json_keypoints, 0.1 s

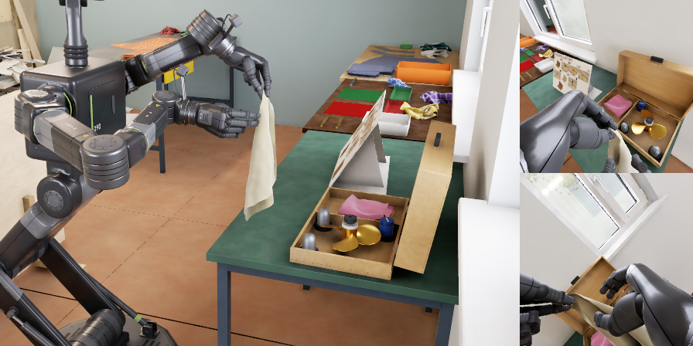R 528 -39 1153, 74 65 -16, 66 -75 0, 30, tips 15 25 124, 23 70 126, 6 69 125, -10 40 66, -22 39 60. L 546 5 1205, 42 -27 -87, -54 -84 0, 0, tips 15 -42 125, 24 -50 126, 8 -49 126, -10 -43 56, -22 -42 51. Base. Camera 930 -1431 1556, -24 90 -36, 96 27 2
{"right": {"points": [438.7, -117.3, 1172.9, 511.3, -20.5, 1153.5, 544.0, -57.8, 1153.4], "thumb": [15.2, 24.8, 124.4], "index": [23.5, 69.6, 125.6], "middle": [6.4, 69.2, 125.1], "ring": [-10.0, 40.2, 66.1], "little": [-21.6, 38.9, 59.8]}, "left": {"points": [496.6, 37.4, 1309.2, 541.1, -3.1, 1204.9, 551.9, 13.7, 1204.9], "thumb": [14.9, -41.9, 125.2], "index": [24.2, -50.3, 125.5], "middle": [7.8, -49.3, 125.7], "ring": [-10.0, -42.9, 55.8], "little": [-21.9, -41.5, 50.6]}, "base": [0.0, 0.0, 0.000]}

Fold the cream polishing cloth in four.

{"right": {"points": [449.7, -115.4, 1173.3, 521.6, -18.3, 1153.1, 554.6, -55.3, 1153.2], "thumb": [15.3, 24.6, 124.5], "middle": [6.4, 69.0, 125.4], "ring": [-10.0, 40.2, 66.2], "little": [-21.4, 38.9, 59.9]}, "left": {"points": [496.6, 37.5, 1308.8, 541.0, -3.0, 1204.5, 551.9, 13.8, 1204.5], "thumb": [17.0, -62.5, 117.1], "index": [20.6, -39.2, 120.7], "middle": [5.0, -40.5, 120.1], "ring": [-10.0, -42.5, 55.9], "little": [-21.2, -40.8, 51.2]}}
